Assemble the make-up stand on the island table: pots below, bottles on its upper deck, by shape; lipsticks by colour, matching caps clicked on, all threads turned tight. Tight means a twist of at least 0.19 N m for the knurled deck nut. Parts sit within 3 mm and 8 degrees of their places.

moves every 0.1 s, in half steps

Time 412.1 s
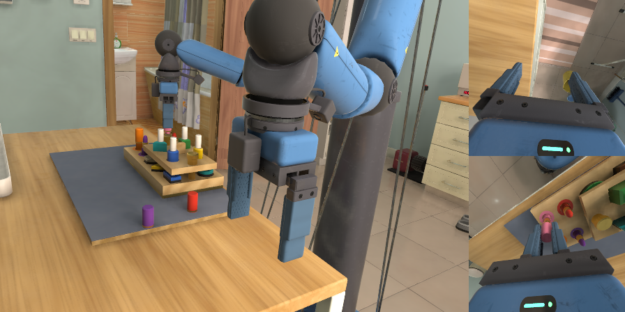C518 R458572529500600500520500402021e535529536 L516555351500600500554500416094e560520410

R500532496
R499532496
R499532496
R499532496
R500532496
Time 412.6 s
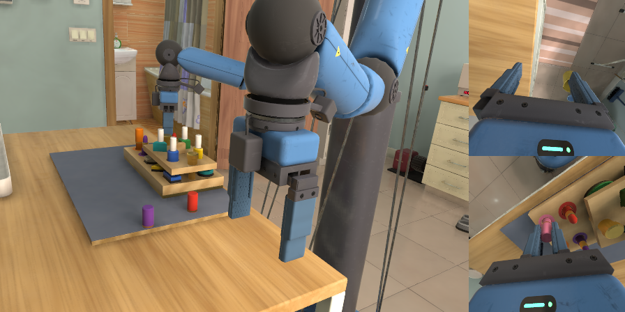C518 R458579529499600500520500402021e537529537 L516555351500600500554500416094e560520410

R499540496
R499542496
hold
R500526496
R500512496
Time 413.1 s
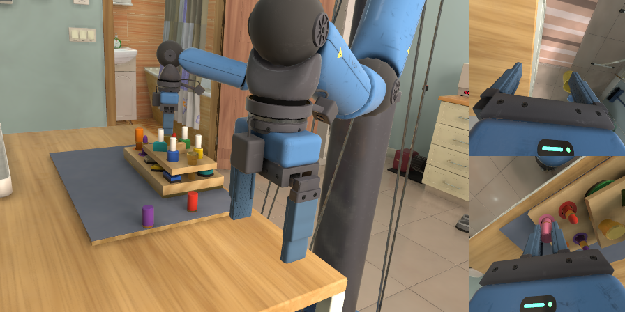C518 R458579529498600499520500402021e537529537 L516555351500600500554500416094e560520410

R500498496
R500488496
R500486496
hold
hold
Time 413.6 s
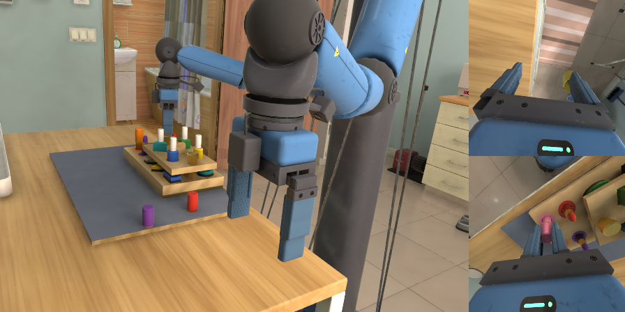C518 R458577529499600499520500402021e536529537 L516555351500600500554500416094e560520410

hold
R501508494
R501512494
R500514496
R500512496500500498513
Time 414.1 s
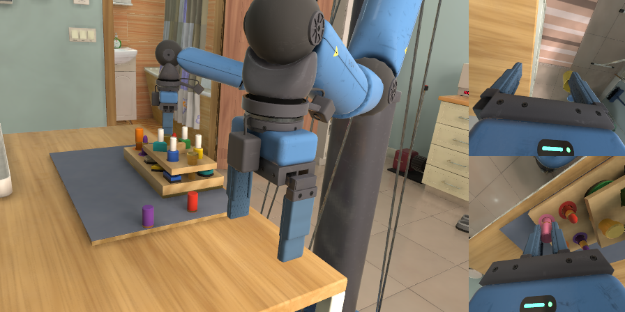C518 R458579529499600500520500402021e537529537 L516555351500600500554500416094e560520410

hold
hold
hold
hold
hold
hold
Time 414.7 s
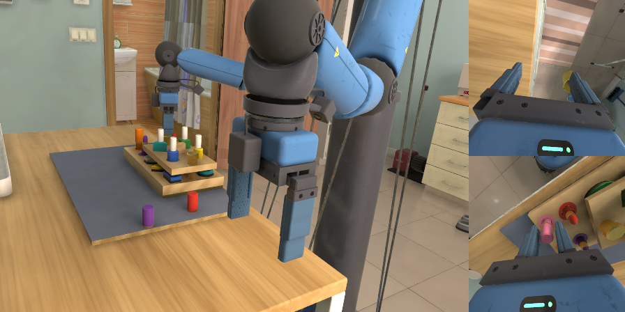C518 R458579529500600500520500402034e537529537 L516555351500600500554500416094e560520410

hold
R499482496
R501460492
R505440478500498502500
R511428461500496504500
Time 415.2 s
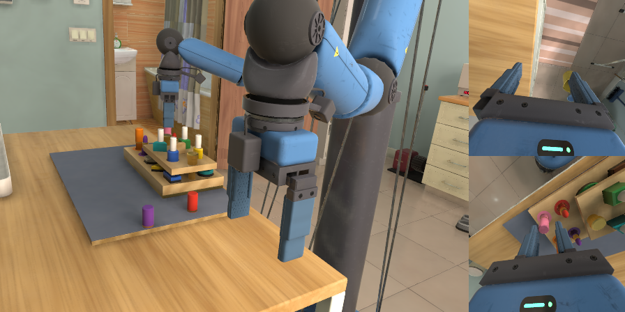C518 R458571527499600499521500402034e536529537 L516555351500600500554500416094e560520410

R518436436497492508500
R525454414497490510500
R530478401497488506500
R531496395496488501500
R531504393496488500500
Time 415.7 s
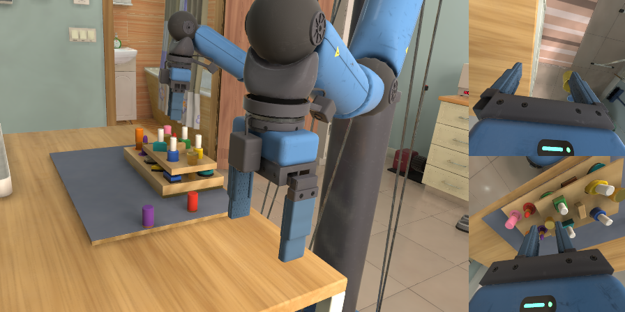C518 R467560503493600496531499405034e535529540 L516555351500600500554500416094e560520410

R531504393496488498500
R531504393496488498500
R532506391498488498500
R532506391499488496500
R531506393499488496500
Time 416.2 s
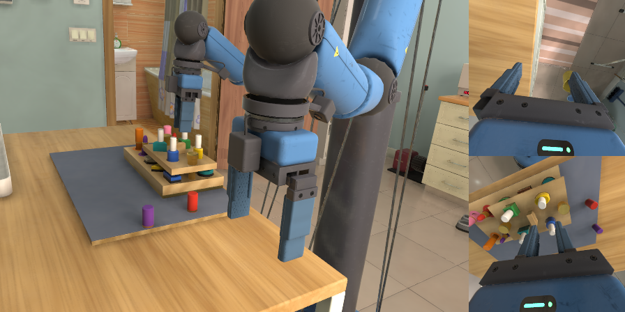C518 R475560477494600494541497409034e525530534 L516555351500600500554500416094e560520410

R531518395505488495500
R529532399509488493500
R526548404507488493500
R525560410505490495500
R524570420502492496500
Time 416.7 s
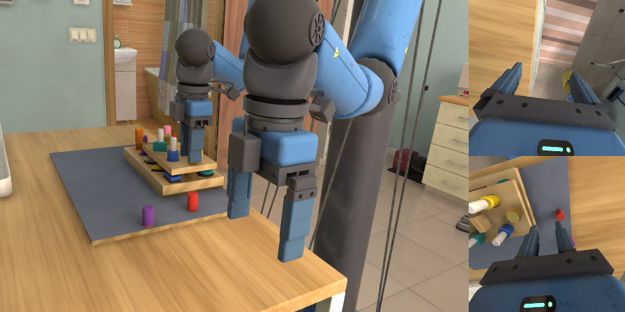C518 R484570449500600500551501414034e517528517 L516555351500600500554500416094e560520410

R518574434500492498500
R509566461
R502554482
R499534494
R499514496
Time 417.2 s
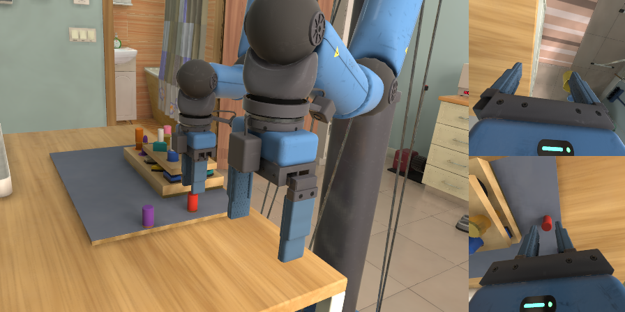C518 R486582443500600500553500415034e516527512 L516555351500600500554500416094e560520410

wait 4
R500506496
hold
hold
R499506496
hold
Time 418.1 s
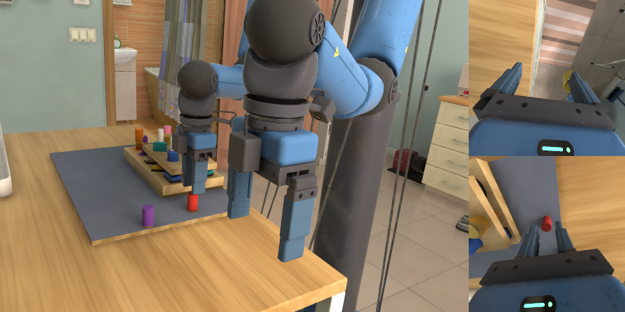C518 R487582443500600500553500415034e516527512 L516555351500600500554500416094e560520410

R499508496
R496522498
R496538498
R496540498
R497536496
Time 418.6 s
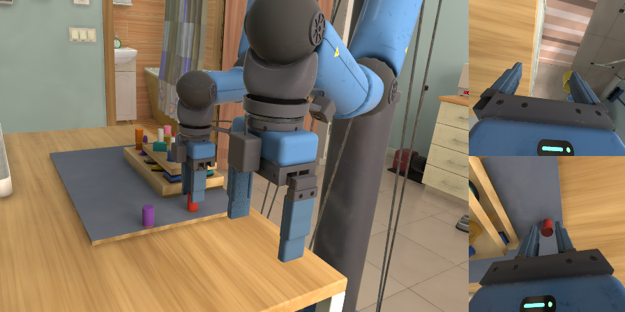C518 R486588443500600500553500415034e516527512 L516555351500600500554500416094e560520410

R499526496
R499516496
R500510496
hold
hold
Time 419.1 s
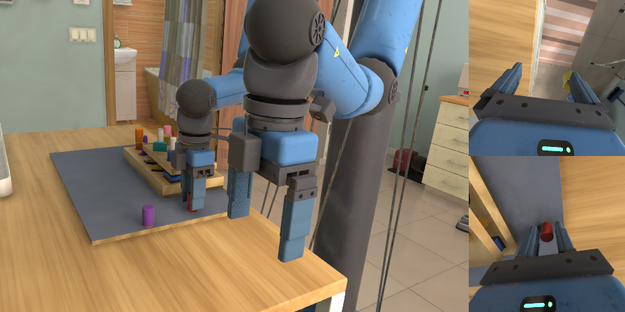C518 R486592443500600500553500415034e516527512 L516555351500600500554500416094e560520410

R499504496500500500479
hold
hold
hold
hold
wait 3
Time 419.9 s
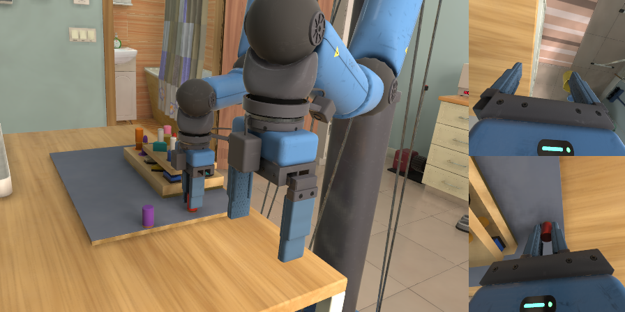C518 R486591443500600500553500415021e516527512 L516555351500600500554500416094e560520410

R499486496
R498464498
R495442505
R492428519
R487426541
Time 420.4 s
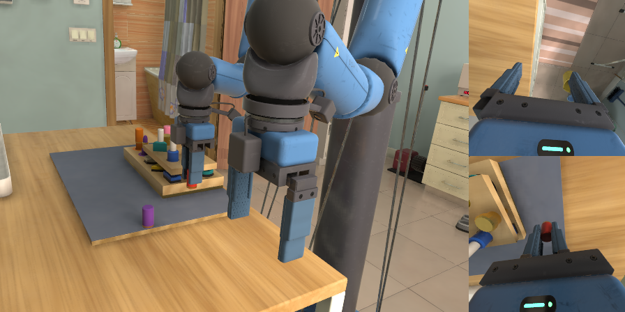C518 R485576446500600499553499415021e516527514 L516555351500600500554500416094e560520410

R480432562
R477436572498500502500
R476438576493500505500
R476446582489500509500
R473456585486500512500
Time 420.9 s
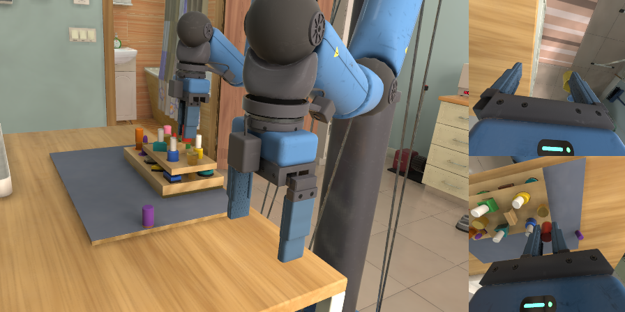C518 R479559468495600492553495415021e521530528 L516555351500600500554500416094e560520410

R473476591493500509500
R472494595499500506500
R470504597503500504500
R470506599506500503500
R470510597508500501500
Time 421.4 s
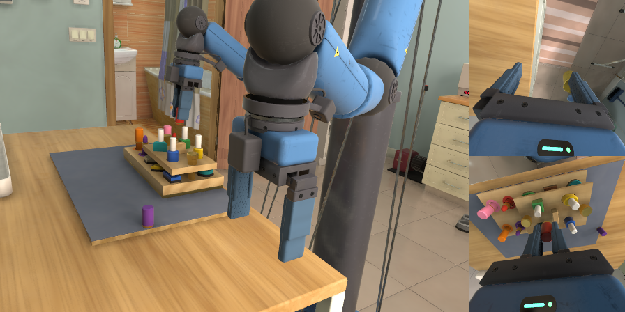C518 R471556495491599491554497416021e532530541 L516555351500600500554500416094e560520410

R472516595510500499500
R473534591511500493500
R476552582512500487500
R483556558510500487500
R488546535507500491500
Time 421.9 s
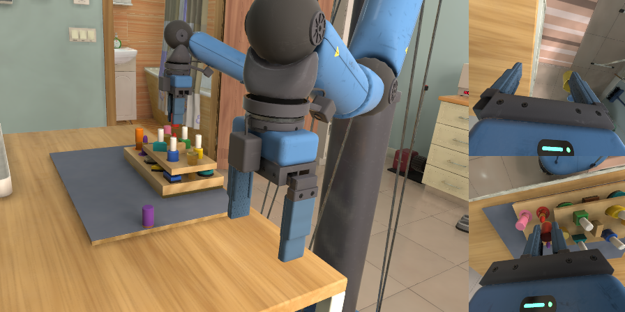C518 R465567516499600499554499416021e538529540 L516555351500600500554500416094e560520410

R494528515
hold
R500504498
hold
R499504496
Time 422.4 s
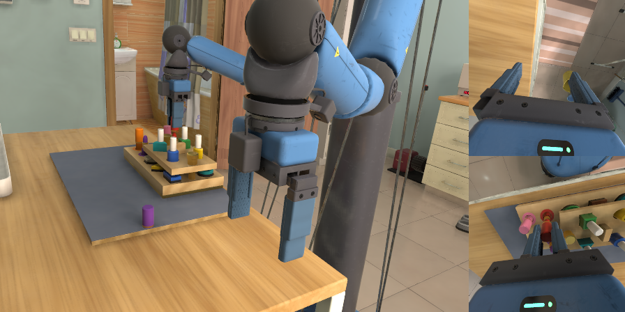C518 R465569518500600500554500416021e538529539 L516555351500600500554500416094e560520410

R499512496
R497520496
R499528496
R499532496
R499532496
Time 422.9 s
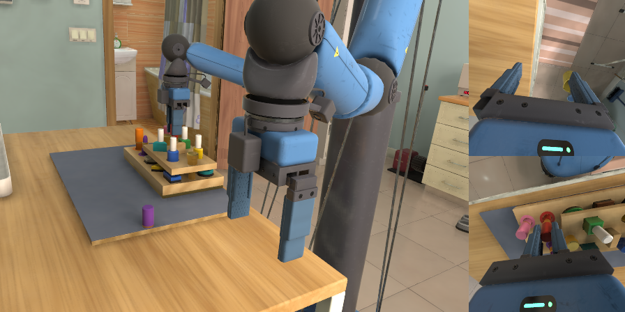C518 R464575518500600500554500416021e539529540 L516555351500600500554500416094e560520410

R499530496
R499534496
R499534496
R499532496
R499540496
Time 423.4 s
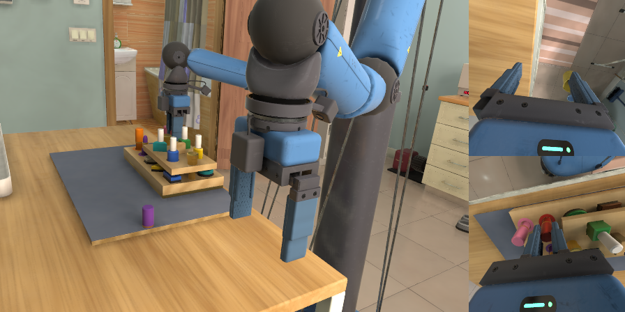C518 R464579518499600500554500416021e539529540 L517555351500600500554500416094e560520410

hold
hold
R500526498
R500510498
R500498498
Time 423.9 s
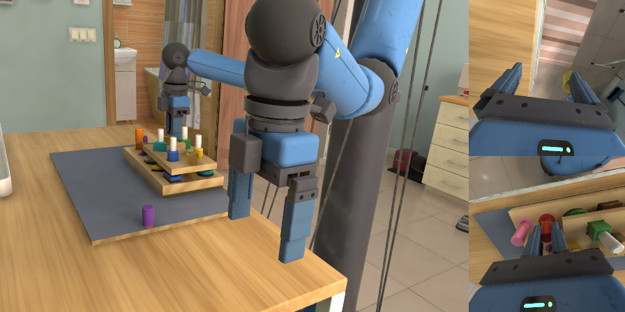C518 R464579518499600499554500416021e540529540 L516555351500600500554500416094e560520410

R500486498
R500486498
hold
hold
hold
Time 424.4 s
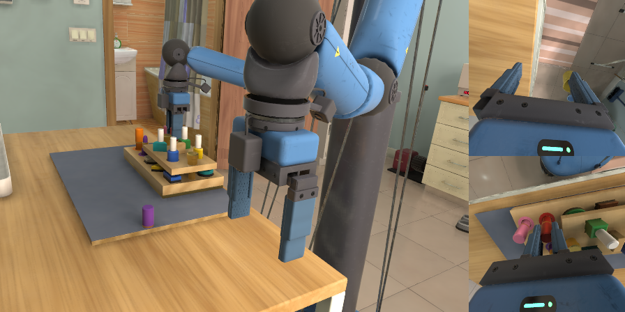C518 R464577518499600499554500416021e540529540 L516555351500600500554500416094e560520410

R500506498
R500510498
R500512498
R500510498502500500510
R500508498502500500509
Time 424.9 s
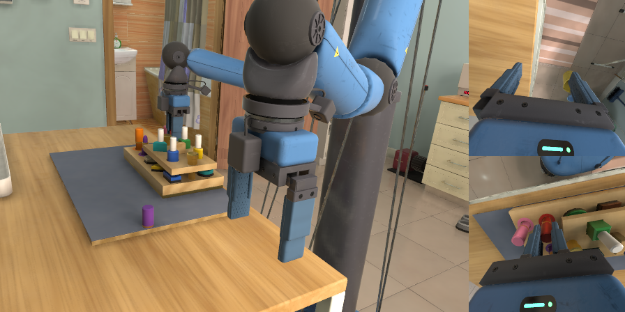C518 R464579518499600499554500416021e540529540 L516555351500600500554500416094e560520410

hold
hold
hold
hold
hold
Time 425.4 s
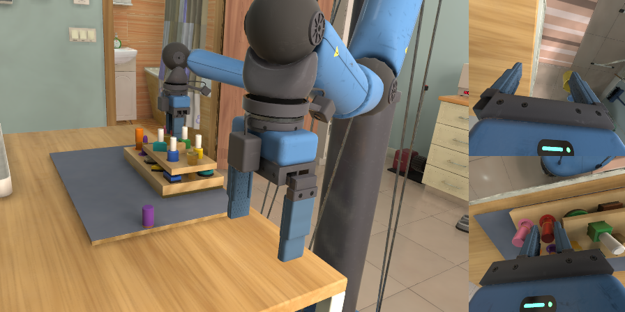C518 R464579518499600500554500416030e540529540 L516555351500600500554500416094e560520410

hold
hold
hold
R499500494
hold
R499500496
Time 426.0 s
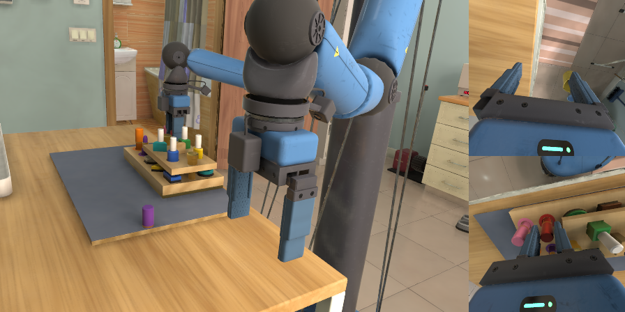C518 R464579518499600500554500416030e540529540 L516555351500600500554500416094e560520410

hold
hold
R499484496
R499462492
R500440480
R501428462500500502504
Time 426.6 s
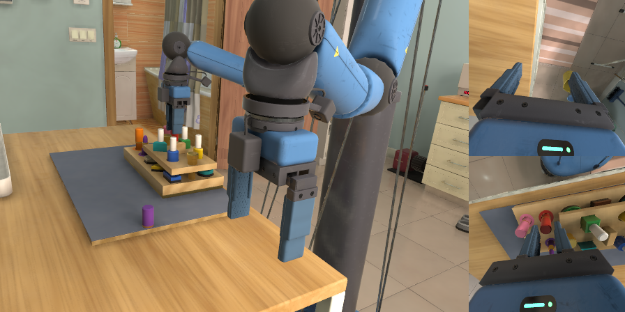C518 R464570517499600500554500416030e538529540 L516555351500600500554500416094e560520410

R500438436497500508500
R499458411493500509500
R500480399493500505500
R501496393
R499504391496500498500
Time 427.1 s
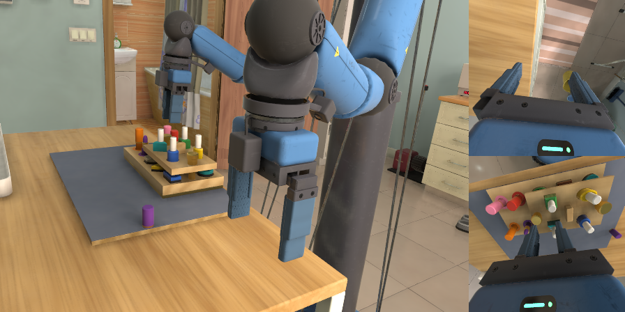C518 R465559494493600496554500416034e528530537 L516555351500600500554500416094e560520410

R500504389
R499504391499500496500
R499506391500500496500
R499508391503502494500
R499510391505502493500
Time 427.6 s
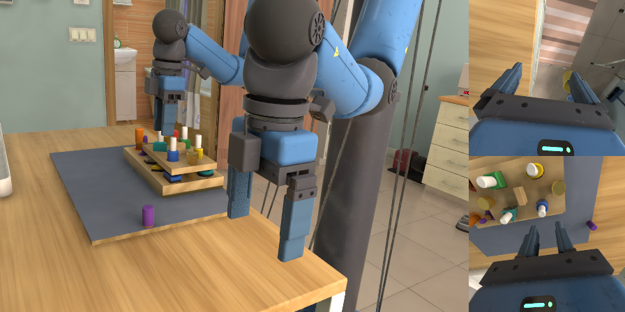C518 R466560465496600496553499415034e515528521 L516555351500600500554500416094e560520410

R499524395505500493500
R498542399505500495500
R500554405
R499562409
R499566411500500500500
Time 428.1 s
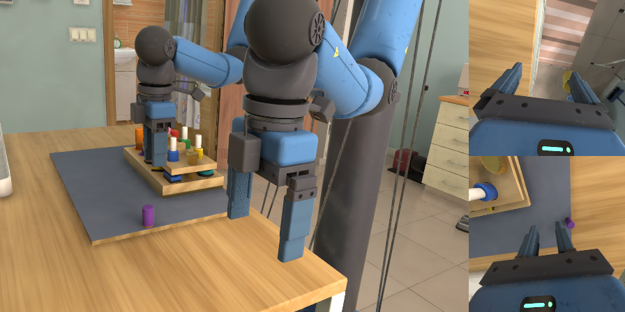C518 R466570439500600500553500415034e506522502 L516555351500600500554500416094e560520410

R499566413
R497560425
R497550443
R496532467
hold
